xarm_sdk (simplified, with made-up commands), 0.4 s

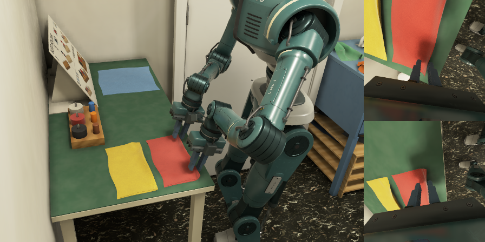R 325 4 809, 29 5 -95, -94 -18 -30, 18. L 291 178 807, 30 5 -95, -94 -18 -31, 18. Base. Camera 475 1065 1583, -12 -82 -55, -99 12 4
right.set_servo_cartesian([325.3, 4.2, 808.8, -162.6, -0.1, -79.3])
right.set_gripper_position(138)
left.set_servo_cartesian([291.3, 177.6, 807.4, -162.2, -0.6, -79.3])
left.set_gripper_position(138)
base.move(0.0, 0.0, 0.0)

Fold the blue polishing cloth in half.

right.set_servo_cartesian([325.1, -8.8, 840.9, -166.7, 0.0, -79.3])
right.set_gripper_position(171)
left.set_servo_cartesian([288.6, 177.1, 818.1, -163.4, -0.4, -79.2])
